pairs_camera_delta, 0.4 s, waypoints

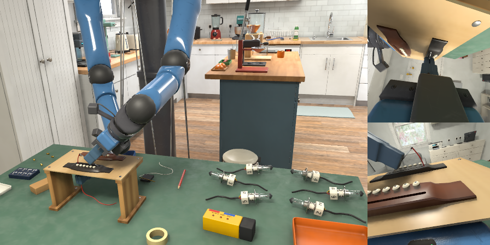R -304 164 913, -34 39 -85, -94 -9 33, 0. L -261 99 872, -69 60 41, -25 34 -91, 2. Base. Camera 1350, -3 -94 -34

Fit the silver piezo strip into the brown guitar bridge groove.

R: position x=+0 y=+0 z=+0 grip=+20 | L: position x=+0 y=+0 z=+0 rotation rx=-0.1 ry=+0.0 rz=+0.0 grip=-2 | base forward=+0 left=+0 turn_left=+0.0
